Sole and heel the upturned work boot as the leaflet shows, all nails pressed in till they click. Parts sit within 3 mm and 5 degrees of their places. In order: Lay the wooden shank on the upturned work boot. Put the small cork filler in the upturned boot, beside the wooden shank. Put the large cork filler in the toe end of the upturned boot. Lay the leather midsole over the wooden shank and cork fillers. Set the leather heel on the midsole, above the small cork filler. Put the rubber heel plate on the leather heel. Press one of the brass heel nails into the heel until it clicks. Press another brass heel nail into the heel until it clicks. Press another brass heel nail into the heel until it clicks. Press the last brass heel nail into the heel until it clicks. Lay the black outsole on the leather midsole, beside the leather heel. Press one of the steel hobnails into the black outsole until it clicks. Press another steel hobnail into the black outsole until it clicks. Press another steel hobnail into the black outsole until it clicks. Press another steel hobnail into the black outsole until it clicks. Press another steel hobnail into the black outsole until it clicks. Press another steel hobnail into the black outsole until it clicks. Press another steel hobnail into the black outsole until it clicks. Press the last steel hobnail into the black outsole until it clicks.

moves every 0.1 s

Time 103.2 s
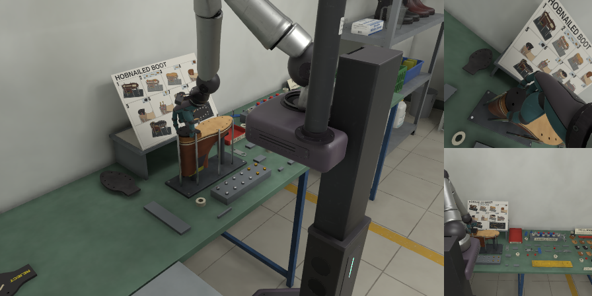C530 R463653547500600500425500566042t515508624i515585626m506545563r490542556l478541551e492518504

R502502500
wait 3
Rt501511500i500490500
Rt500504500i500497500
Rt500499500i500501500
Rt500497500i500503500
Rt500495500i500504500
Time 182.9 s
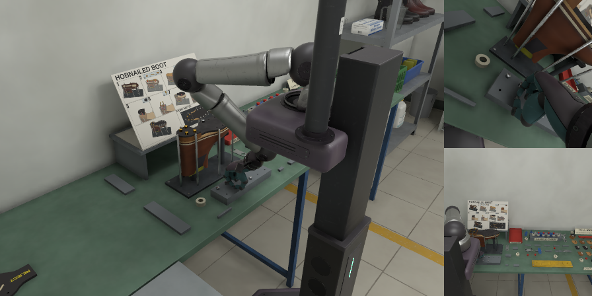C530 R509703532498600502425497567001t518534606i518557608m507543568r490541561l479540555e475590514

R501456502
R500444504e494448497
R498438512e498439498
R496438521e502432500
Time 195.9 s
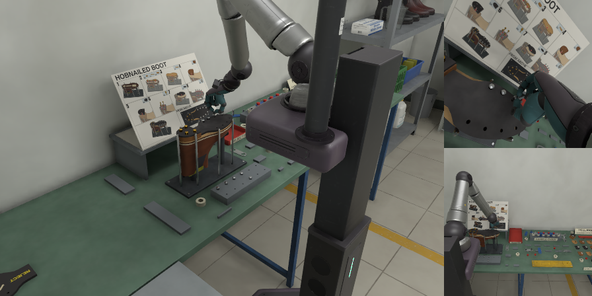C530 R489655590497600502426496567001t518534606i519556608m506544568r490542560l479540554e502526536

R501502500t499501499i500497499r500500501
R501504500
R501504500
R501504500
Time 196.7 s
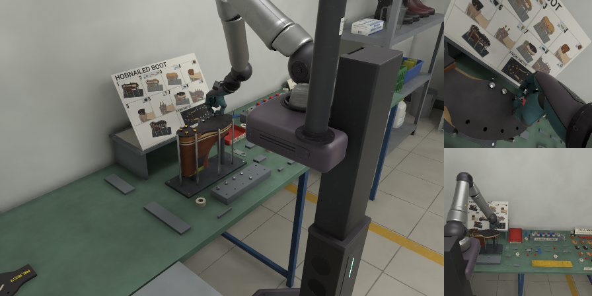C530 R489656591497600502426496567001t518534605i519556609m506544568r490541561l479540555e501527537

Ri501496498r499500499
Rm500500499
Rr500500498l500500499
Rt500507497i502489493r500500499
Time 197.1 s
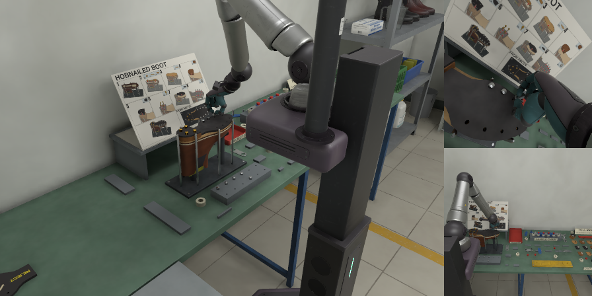C530 R489656591497600502426496567001t518534605i519556609m506544567r490541560l479540554e501527537

Rt502516492i504482487
R502502499t503523486i505476480m500501498r500501499l500501499
R502504498t503523485r500501498l500501498
R502506499t503524484i506474479m500500497r500501498
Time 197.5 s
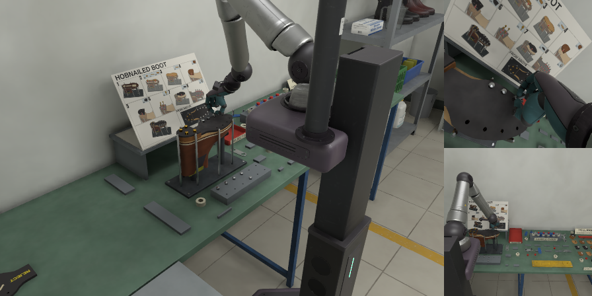C530 R489656591497600503426496567001t517535606i519556609m506545565r490542558l478541553e501527537

R502508498m500500498r500501498
R503510498l500500499
R503512498
R504515498
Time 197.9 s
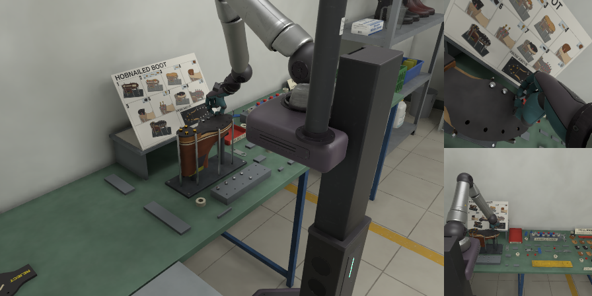C530 R489657591496600503425495567000t516536605i519557609m506545563r490543556l478541551e501529537

R504517497
R505516496
Rt504519491m500500499
R504513496499500498500
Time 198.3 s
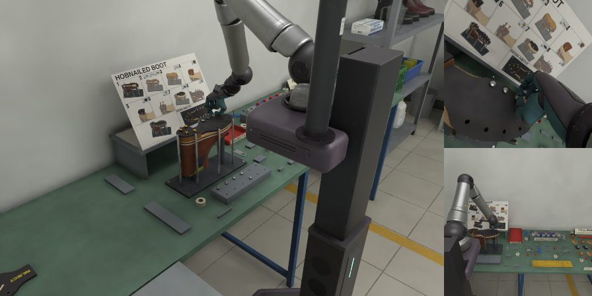C530 R489659591495600503426494567000t516539600i518559609m506545563r490543556l478541551e500530538

hold
hold
hold
R504516495
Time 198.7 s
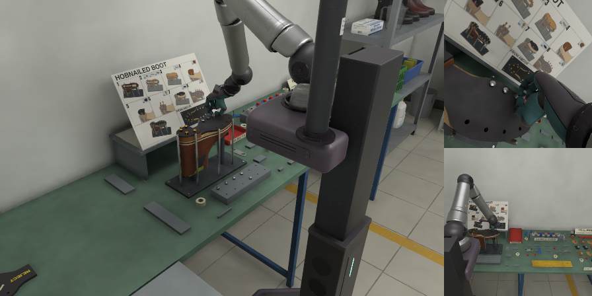C530 R489659591496600504426494567000t516539600i518559609m506545562r490543556l478541551e500531538

R504518495
R504519495
Rt504518494i506472481
R504518495
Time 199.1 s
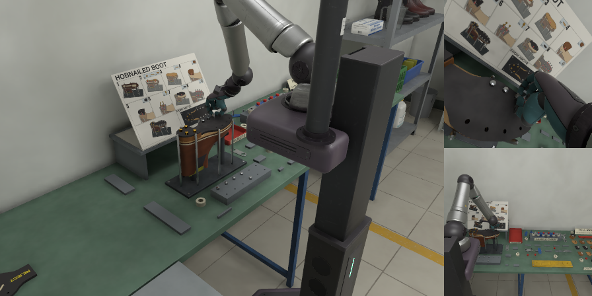C530 R489660591495600504426494567000t516540598i518560607m506545562r490543556l478541551e500531538

hold
hold
hold
R502509497
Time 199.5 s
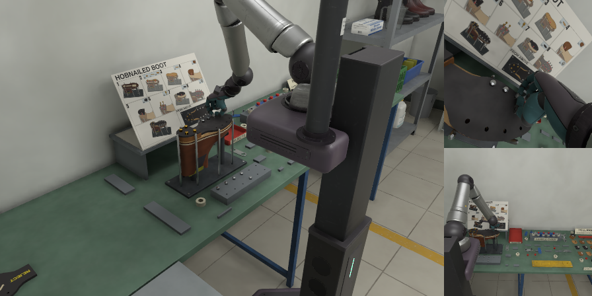C530 R489660591495600504426493567000t516540598i518560607m506545562r490543556l478541551e500531538

R501502499t503513496i504477488
R500500500t501504499i501491497
R501500500t500499499i500501499
R501500499t500497499i500504499
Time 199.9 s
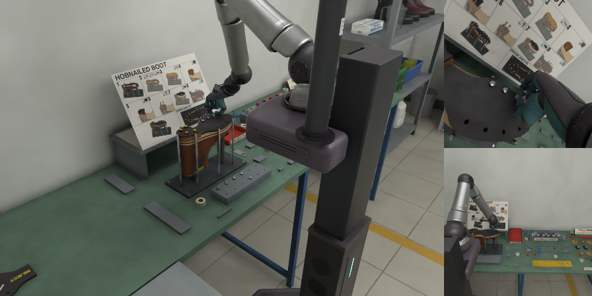C530 R489659591497600503426496567000t516539600i518560608m506545562r490543556l478541551e501530538

hold
Rt500499500
R502498499t500499502m500499503r500499502l500500501
R502491500t501497504m500499506l500500503
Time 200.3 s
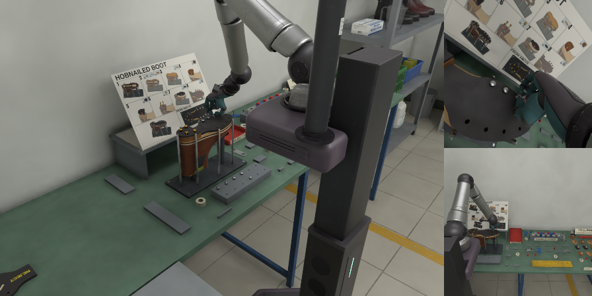C530 R489659591497600502426496567002t516536599i518563607m506544563r490543557l478541551e501530538

R501483500t501495505i499501500m500498507r500498506l500499503
R501479500t501496504m500500506r500499504l501498505e507483492
R501480498t501496503i500502500m500500505l501499503e506484491
R501489497499500499500i500501500m500501504r500500502l500500503
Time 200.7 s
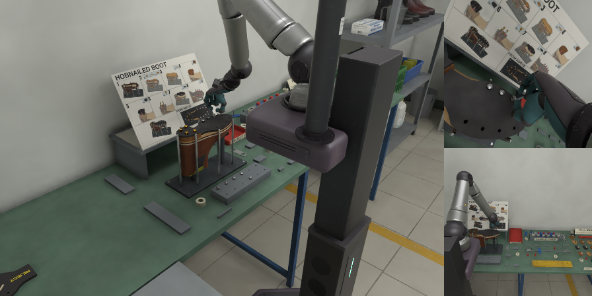C530 R489654591497600502426496567008t517531605i518564607m506543572r490541562l478540556e503525536

R500498497498500498500t500498501l500500502
R501503498497500497500t500499501r500500502
Rr500500502l501500501
Rl501500501
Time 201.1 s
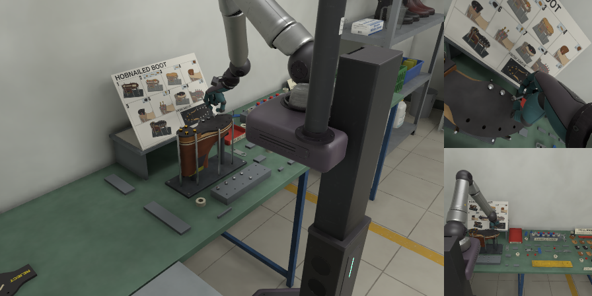C530 R489653590500600500426500567010t517529606i518565607m506544574r490541564l478540558e504523535

R501500499500500500500r500500502
Rr500499501l500499501
hold
hold
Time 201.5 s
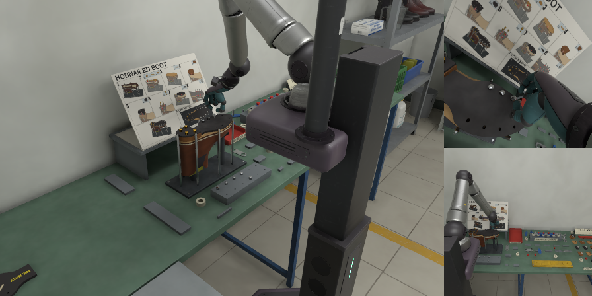C530 R489653590500600500426500567010t517529606i518565607m506544574r490540566l479539560e504523535

R500501501
R499502501t500505500i500495500
R499502501
Ri500495500
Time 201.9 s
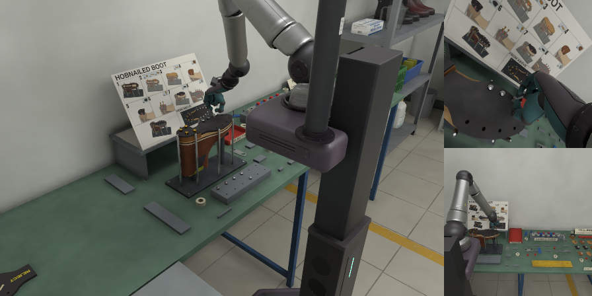C530 R489654591500600500426500567004t517533606i518561608m506544574r490540566l478539560e503524536

Rt500502500i501495500
Ri501495500
Rt500502500i501495500
Rt500503500i500495500
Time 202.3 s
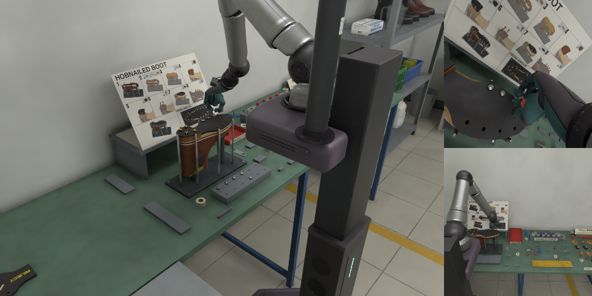C530 R488654591500600500426500567000t517535606i519555608m506544574r490540566l478539560e503524536

Rt500503500i500495500
Rt500503500
Rt500503500
R501500500t500504500
R501502500t500505500
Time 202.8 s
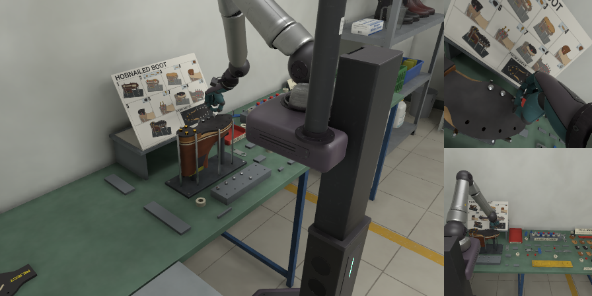C530 R488654591500600500426500567000t517539607i519552608m506544574r490540566l478539560e503524536

R501505500t501503498i501496498
R501507499i501497498m500500498r500501498l501501498
R502508499m500500497r500500497l501500497
R503509498m500500497r500500497l501500497
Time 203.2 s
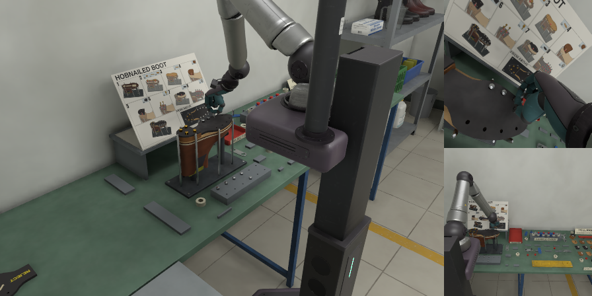C530 R489656591500600500426500567000t518540606i520551608m506544572r490540564l479539558e502526536

R504510497t500502499m500500497r500500497l500500498
R505512496t501506497i501494497
R505515496t502515491i503485491m500500498r500501498l500501499
R504514497t504523484i504479484m500500497r500501498l500501498
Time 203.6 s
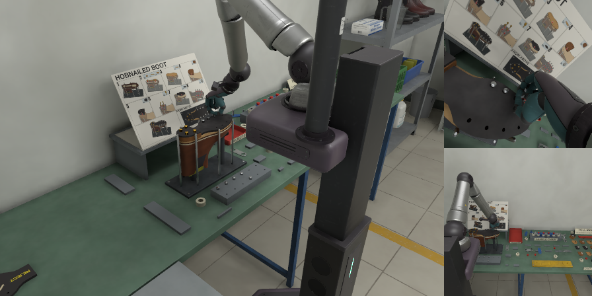C530 R489658590500600500426499567000t518540605i520550606m506544569r490541561l479540556e501528537

Rt504525483i504479483m500500497r500500497
Ri505479484m500500497r499500497l500501498
Rm500500497l500501498
Rr500501498l500501498
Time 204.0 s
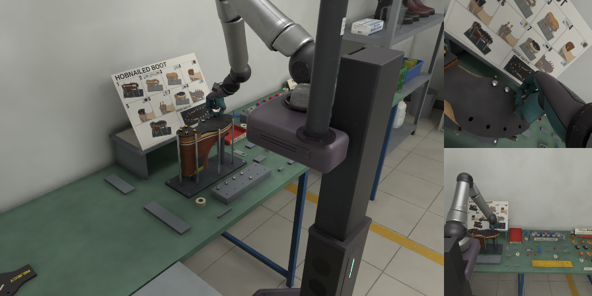C530 R489658590499600501425499567000t517540604i520550606m506544565r490541558l478541553e501528537

Rm500501498l500501498
Rr500501499
Rr500501499
R502508500
R501503500r500501499
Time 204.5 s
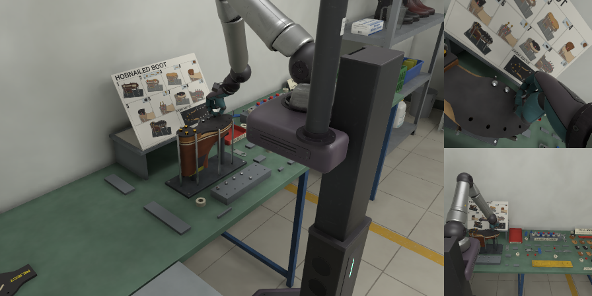C530 R489658590499600501425499567000t517540605i520550606m507545563r490542556l478542551e501528537

R501500500
R501499500
R501493499t504522485i504482485r500500501
R502482499t502510494i502494493m500499505r500499504l500500502
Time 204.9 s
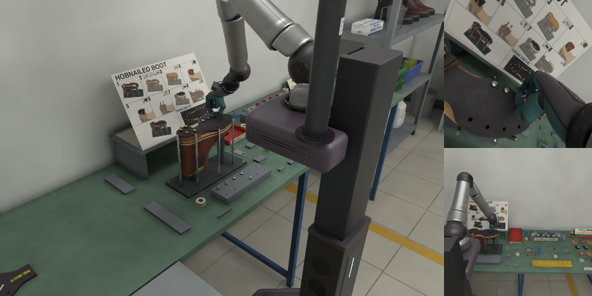C530 R489657590500600500426500567000t517541606i520550607m507545563r490543556l478542551e502527537

R507476494t501495500i499508499m500499509r500498508l501497505
R515478485t500489501i498514501m500499506r500499506l501497507e507480487
R525488474
R534499463500500501500t500493501m500500502r500500502l500500504
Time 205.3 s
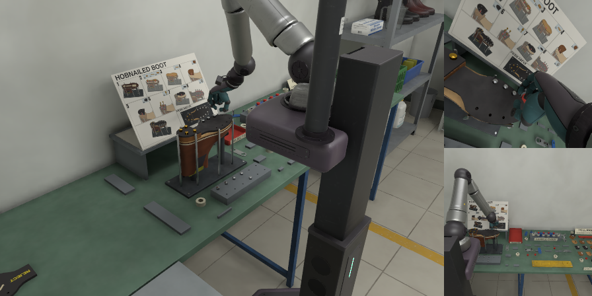C530 R494651585500600500426500567007t517531607i518563608m507543570r490541563l479539558e504521533

R540507456r500500502l500500502
R544510453501500501500m500500503
R540509457r500499501
R532506466e494510504
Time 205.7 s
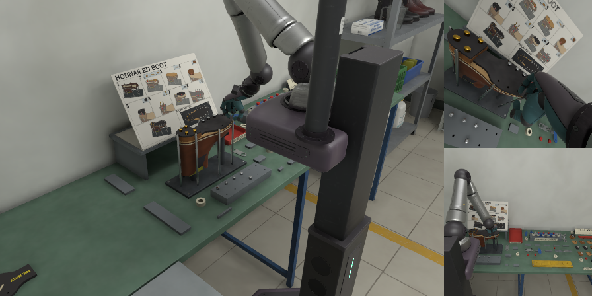C530 R508654570499600501426498567009t518530607i518564608m507543574r490541565l479539560e503522533

R524505474r500499501
R520506478
R518516479
R517533480
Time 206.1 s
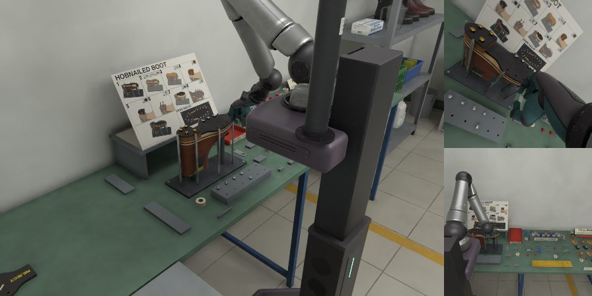C530 R514657563499600501426498567009t518530607i518564608m507543574r490540566l479539560e501526535

R515548480500500501500
R514557481e484577532
R515561480501500501500e487583529
R515562479e492583524
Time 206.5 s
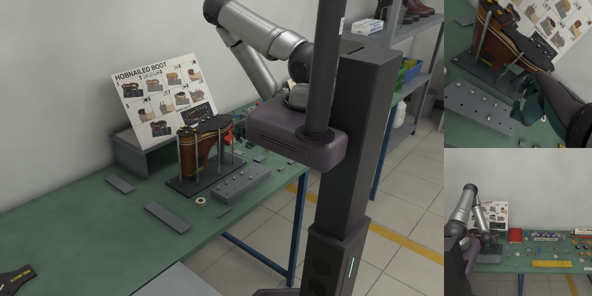C530 R519676557498600501425498567009t518530607i518564608m507543574r490540566l479539560e496548545

R515562479e498581519
R514561480
R513553483501500501500
R510541486
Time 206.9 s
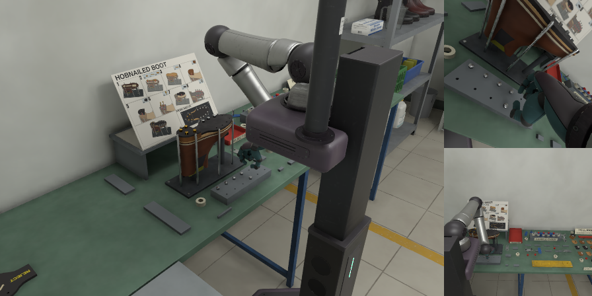C530 R523695551498600502426497567009t518530607i518564608m507543574r490540566l479539560e496574551

R507526491
R504514495
hold
R501501499
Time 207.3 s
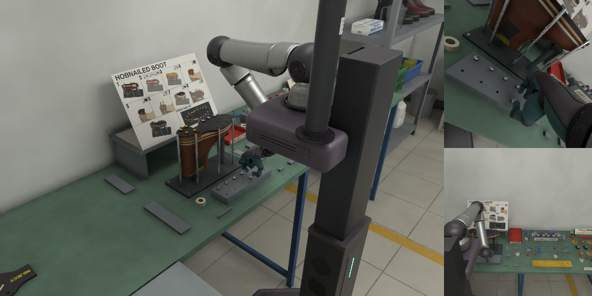C530 R524700549497600502425496567009t518530607i518564608m507543574r490540566l479539560e498583552

hold
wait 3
R501506500
R501512500
R501515500
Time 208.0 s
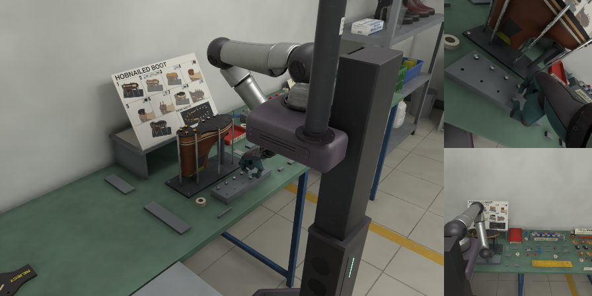C530 R524702549497600502425496567009t518530607i518564608m507543574r490540566l479539560e498584552

R501513500t500505500i501495500
R501509500
Ri501495500
Ri500495500
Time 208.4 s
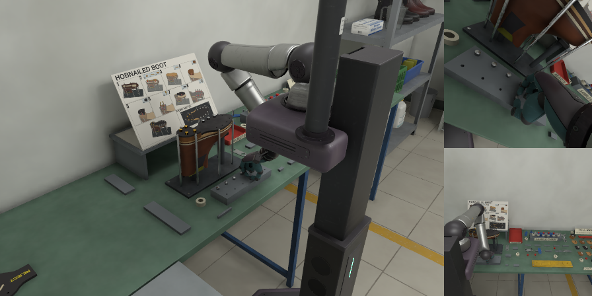C530 R525705549497600502425496567002t518534606i519559608m507543574r490540566l479539560e498587552

R500501500t500496500i500495500
R500501500t500497500i500499500
Rt500501499i500498498r500500499l500500499
Rt500505498m500500497r500500497l501500497
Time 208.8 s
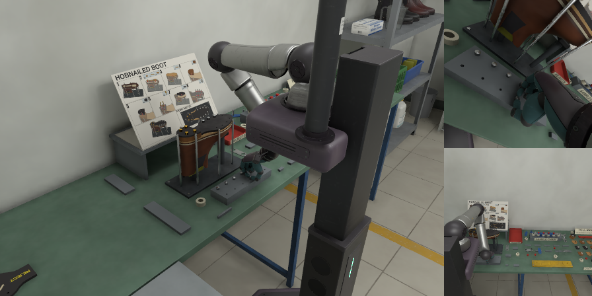C530 R524706549497600502425496567002t518533606i519556607m507543574r490540565l479539559e498587552

Rt500503498i500497498
Rt500503499i501496498m500500497r500500497l501501497
R501498499m500500497r500500497
R501486499m500500497r500500497l500500498
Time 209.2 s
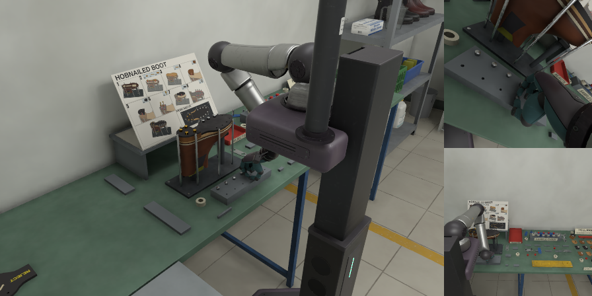C530 R524705549497600502425496567001t518534606i519557608m507544569r491540561l479540556e498587552

R501470500m500500497r500500497l500500498
R499452502500501500500e491454497
R497439505500502500500t500502499i500497499m500500497r499501498l500501498e492439494
R490434511500506500500t500501499m500501499r499502499l500501499e492423488
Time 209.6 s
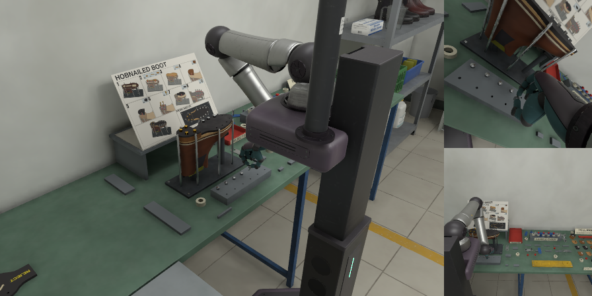C530 R524690550497600503426496568001t518534606i519556608m507544566r490540559l479540553e496575552

R485434518500509500500r499502500l500501500e495414481
R480435523500512500500t500502499m500500501r500501501l500500501
R478436525500512500500t500501499m500500501
R477436526500513500500m500500502r500500501
